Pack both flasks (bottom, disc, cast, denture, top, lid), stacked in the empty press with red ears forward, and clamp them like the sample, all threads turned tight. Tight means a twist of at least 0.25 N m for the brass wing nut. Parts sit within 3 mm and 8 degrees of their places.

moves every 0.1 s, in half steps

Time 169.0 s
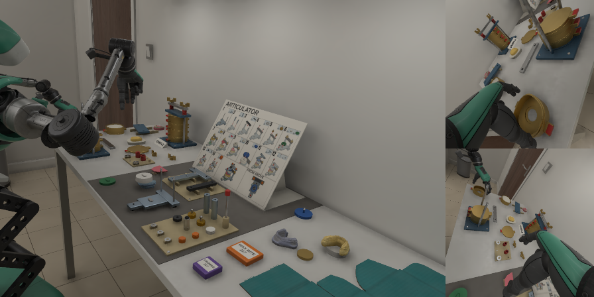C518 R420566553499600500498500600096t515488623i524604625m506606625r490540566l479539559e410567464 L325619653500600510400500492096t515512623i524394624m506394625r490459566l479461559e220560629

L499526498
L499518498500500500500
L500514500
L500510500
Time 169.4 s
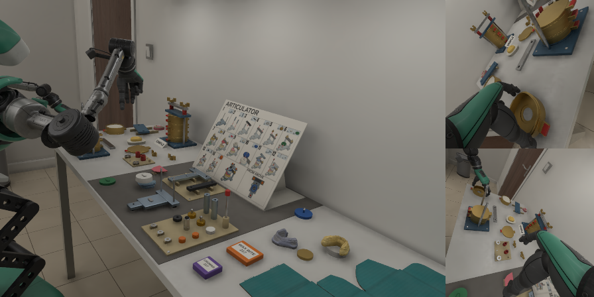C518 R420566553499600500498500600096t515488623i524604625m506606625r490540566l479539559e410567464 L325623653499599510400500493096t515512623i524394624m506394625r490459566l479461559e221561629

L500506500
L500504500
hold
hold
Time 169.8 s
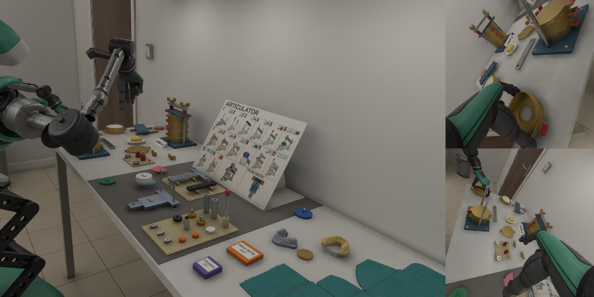C518 R420566553499600499498500600096t515488623i524604625m506606625r490540566l479539559e410567464 L326624653499599510400500493096t515512623i524394624m506394625r490459566l479461559e221561630

Lt500499500
hold
hold
hold
Lt500499500
hold
Lt500499500
Lt500499500
Lt500498500
Lt500496501
Lt500496501
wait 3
Lt500493502i500508501m500504500
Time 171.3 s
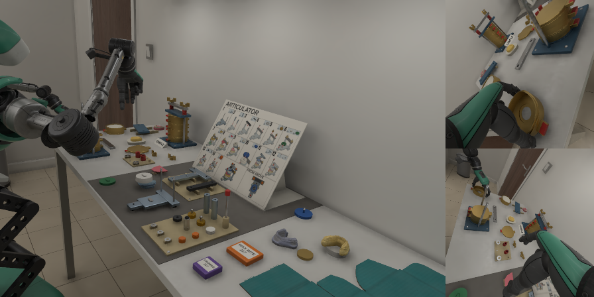C518 R420566553499600499498500600096t515488623i524604625m506606625r490540566l479539559e410567464 L325624653500599510400500493096t515509623i524395624m506394625r490459566l479461559e221561629

Lt500494502i500509501m500505500
Lm500505500
Lt500497501i500500501m500505500
Lt500497501m500505500
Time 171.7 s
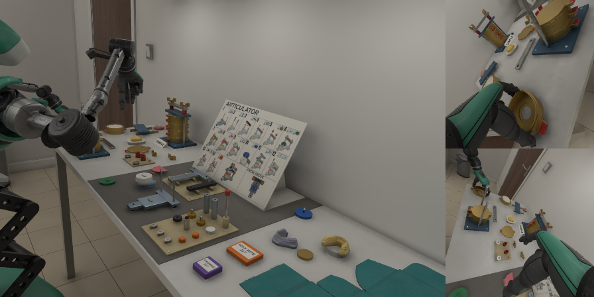C518 R420566553499600500498500600096t515488623i524604625m506606625r490540566l479539559e410567464 L326624653499599510400500493093t515508624i524398625m506401625r490459566l479461559e221561630

Lt500498501m500505500
Lm500505500
Lt500495501m500501500
Lt500481503i499509502m500506500r500500498l500499499
Lt501468503i499515503m500512500r500500497l501500497
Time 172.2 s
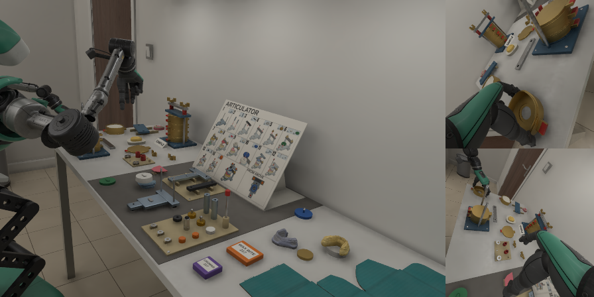C518 R420566553499600500498500600096t515488623i524604625m506606625r490540566l479539559e410567464 L326624653499599510400500493092t515507624i524397625m506403625r490459566l479461559e221561630

Lt501463501i499518503m500516499
Lm500516499r500500497l501499497
Li499518503m500517499r500500497l501500498
Ll500500498
Lt502466501r500500497l500500498
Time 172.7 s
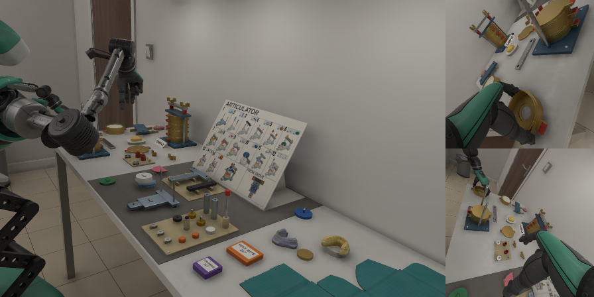C518 R420566553499600500498500600096t515488623i524604625m506606625r490540566l479539559e410567464 L326624653500599510400500493088t515505625i524398625m506404625r490459561l479461555e221561629

L500496500
L501484497i498518503r499500497l500499498
L505464493
L514434484
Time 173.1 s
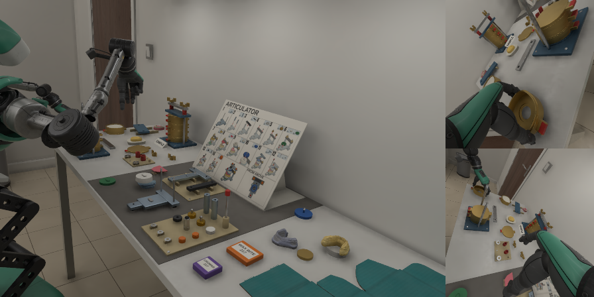C518 R420566554499600499498501600096t515488623i524604625m506606625r490540566l479539559e410567464 L326621652499600510400500493088t515505625i524398625m506404625r490460558l479460552e221561629

L523412473r500499498l500499499e512470503
L532404460e516466506
L537406453e524464508
L537410453r500498499l500499499e531464509
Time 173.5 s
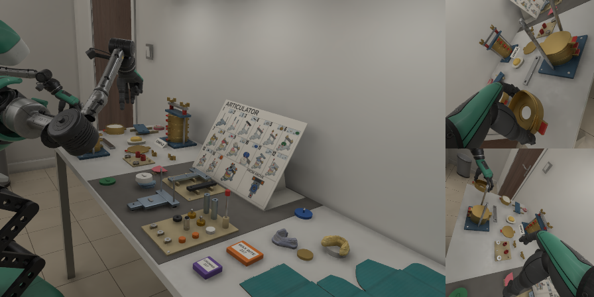C518 R420566553499600499498501600096t515488623i524604625m506606625r490540566l479539559e410568464 L332604645499599510400500493088t515505625i524398625m506404625r490459556l478459551e224554630

L538406455e537458507
L537408453e534458506
L536408451e539454503
L537408453e543454501
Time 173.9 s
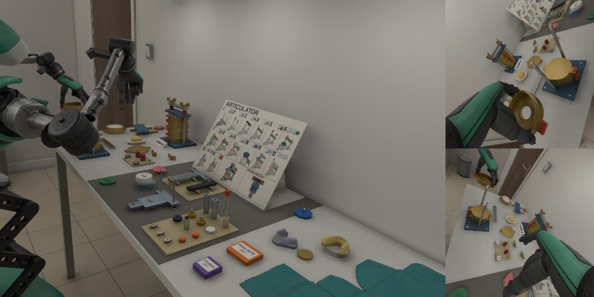C518 R420565554499600499498501600096t515488623i524604625m506606625r490540566l479539559e410567464 L339587636499599510400500493088t515505625i524398625m506404625r490457556l478458551e232545632

L539410452e544454499
L542414448e549452496
L545422442e555452493
L553440432e562452490
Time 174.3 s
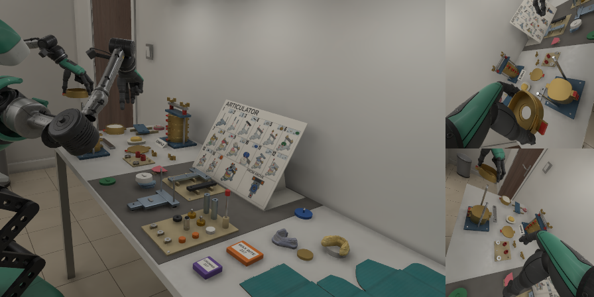C518 R420565554499600499498501600096t515488623i524604625m506606625r490540566l479539559e410567464 L349567624499599510400500493088t515505625i524398625m506404625r490457556l478458551e243535631

L558466423e570458488
L563488420t500466501e571462485
L561510424499500498500e567474487
L546548440e553492494
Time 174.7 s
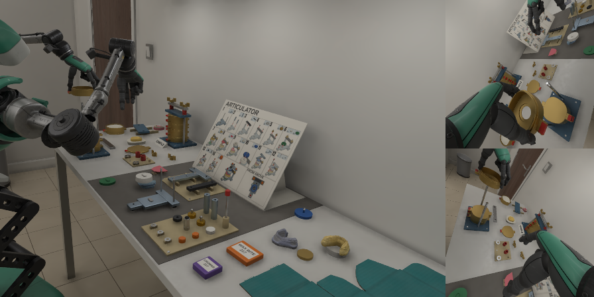C518 R420566553499600499498501600096t515488623i524604625m506606625r490540566l479539559e410567464 L362564608499599510400500493088t515505625i524398625m506404625r490457556l478458551e258527628

L528578462e534506501
L512596483
L500602496
L497602499
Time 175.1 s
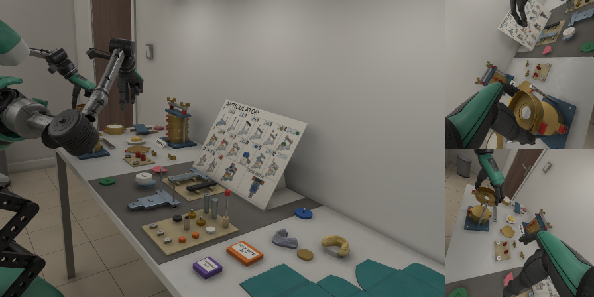C518 R420566554499600499498501600096t515488623i524604625m506606625r490540566l479539559e410568464 L366584603499600510400500493088t515505625i524399625m506404625r490457556l478458551e263531630

L497592499e512528512
L497566499e510518506
L497540499e506512504
L499524498e505506502
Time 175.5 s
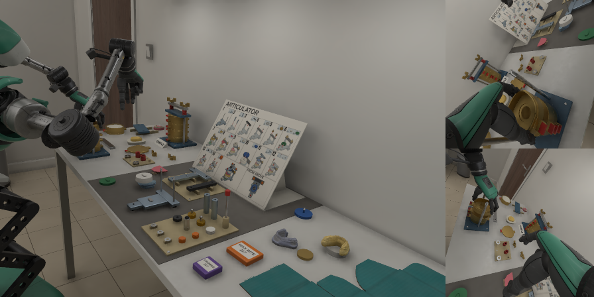C518 R420566553499600499498501600096t515488623i524604625m506606625r490540566l479539559e410568465 L366600603500600510400500493088t515505625i524399625m506404625r490457556l478458551e265536632

L499514498
L499506498
L497504499
hold
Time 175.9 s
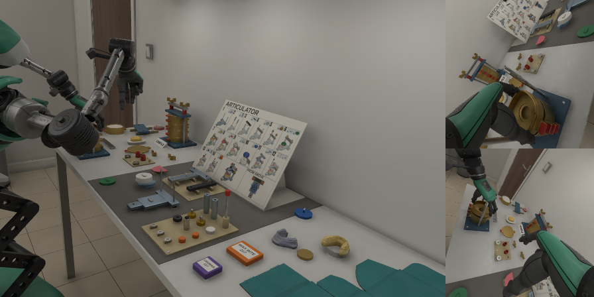C518 R420566553499600499498500600096t515488623i524604625m506606625r490540566l479539559e410567464 L366602602500600509400500493088t515505625i524399625m506404625r490457556l478458551e266537632

hold
L500496500
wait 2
L499496498500498500500
L499498498
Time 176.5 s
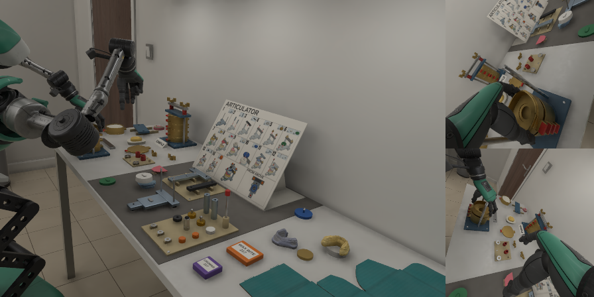C518 R420566554499600499498501600096t515488623i524604625m506606625r490540566l479539559e410567464 L366603603499600509400500492088t515505625i524399625m506404625r490457556l478458551e266537632

L499500498502496499500
L499504498
L499506498502498499500
L499508498
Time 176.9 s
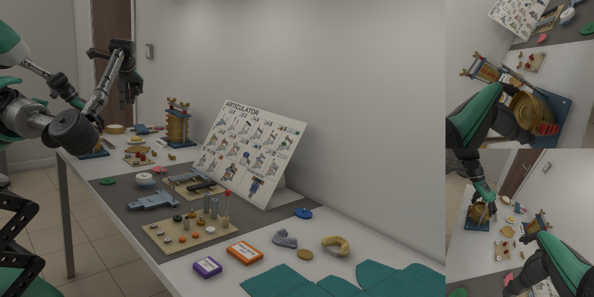C518 R420566553499600499498500600096t515488623i524604625m506606625r490540566l479539559e410567464 L366604603500599511400501490088t515505625i524399625m506404625r490457556l478458551e267537632

L499506498
L499504498
Lt502467501
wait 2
L500496500
hold
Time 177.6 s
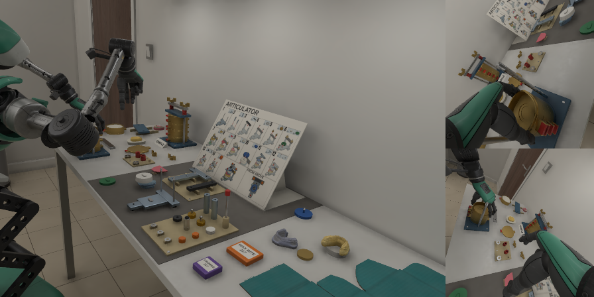C518 R420566553499600499498501600096t515488623i524604625m506606625r490540566l479539559e410567464 L366605602500599511400501490088t515505625i524399625m506404625r490457556l478458551e267537633

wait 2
L500500500t501472502i498515503m500514500
Lt500488502i499506502m500506500
Lt500501500i500499500m500499500
Lt500501500m500499500
Lt500501500i501500500m500498500
Li500499500m500497500
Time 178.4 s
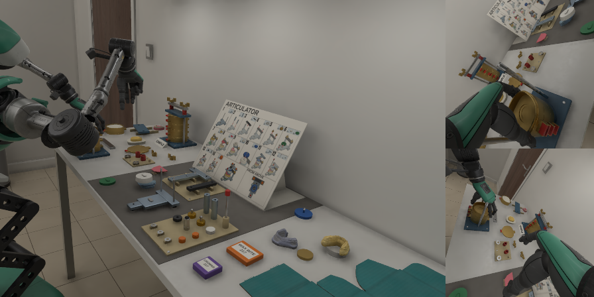C518 R420566553499600500498500600096t515488623i524604625m506606625r490540566l479539559e410567464 L366605603500599511400501490095t515510624i524396625m506402626r490457556l478458551e267537633

Lt501501500i500498499m500495500
Lt501502499i499498499m500493500r500501502l500501501
Lt501503499r500502506l501502505
Lt500502500r500501505l501503505
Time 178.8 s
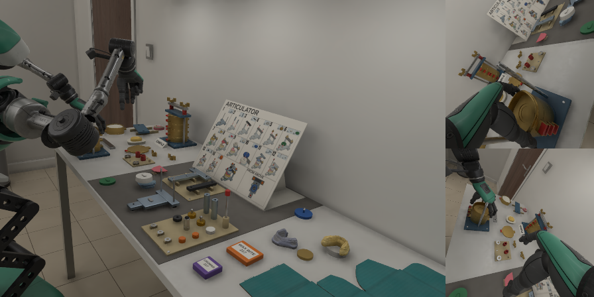C518 R420566553499600499498500600096t515488623i524604625m506606625r490540566l479539559e410567464 L366605603500599511400501490096t516512623i524394624m506395626r490459560l478460553e267538633

Li500501501r500501503l501502506
Lr500502503
Lr500502503l500499503
L500500500r500501503l500500502
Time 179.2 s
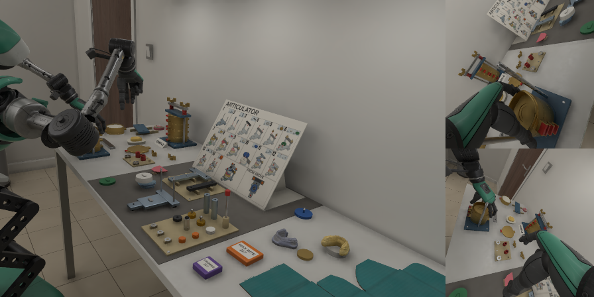C518 R420566553499600500498500600096t515488623i524604625m506606625r490540566l479539559e410567464 L366605603500599511400501490096t515512623i524395624m506395626r490461563l479461558e267538633

L502502499
L502500499r500499501
L500494500r500499501
L500484500r500499501
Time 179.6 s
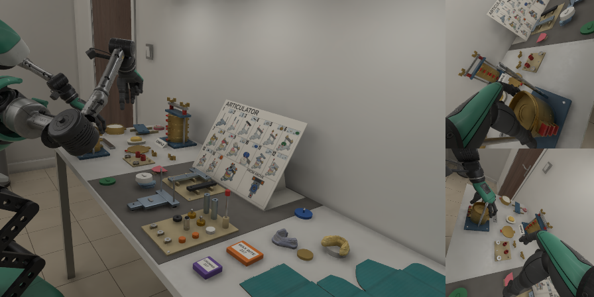C518 R420566553499600499498500600096t515488623i524604625m506606625r490540566l479539559e410567464 L366605602500599511400501490096t515512623i524395625m506395626r490460565l478461559e267538633

L500478500
L500474500
L500472500
L500476500
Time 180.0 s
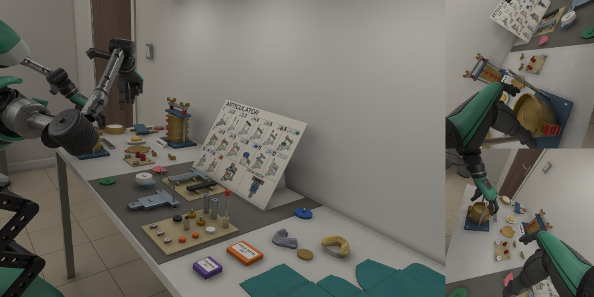C518 R420566553499600499498500600096t515488623i524604625m506606625r490540566l479539559e410567464 L366599602500599511400501490096t516512623i524395625m506395626r490460566l479461559e266536632

L500482500
L500490500
L500494500
L500496500
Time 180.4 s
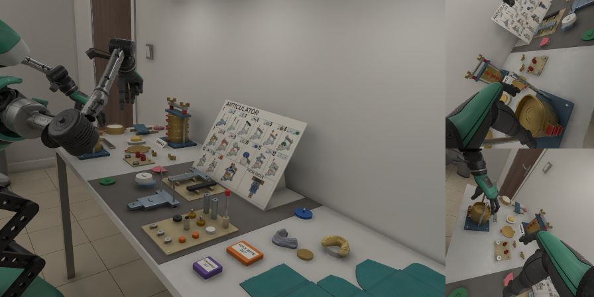C518 R420566553499600499498500600096t515488623i524604625m506606625r490540566l479539559e410567464 L366597602500599511400501490096t516512623i524395625m506395626r490460566l479461559e266535632

hold
hold
L498480501
L496458506e488482493
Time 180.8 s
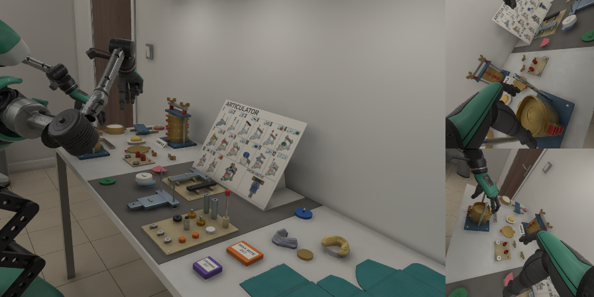C518 R420566553499600499498501600096t515488623i524604625m506606625r490540566l479539559e410567464 L366595603500599511400501490096t516512623i524395625m506395626r490460566l479461559e265535632

L487438524498504501500
L477430545498508501500
L468436567496512502500
L461450579496514502500
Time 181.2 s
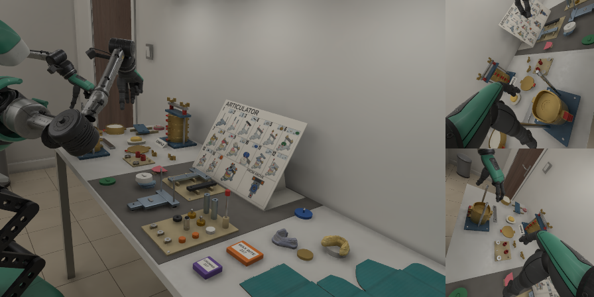C518 R420566553499600500498500600096t515488623i524604625m506606625r490540566l479539559e410568465 L361581613500600509400500497096t516512623i524395625m506395626r490460566l479461559e256534632

L459462585496516500500e440526509
L458470587496516500500
L457474590496516502500
L457476590496516502500
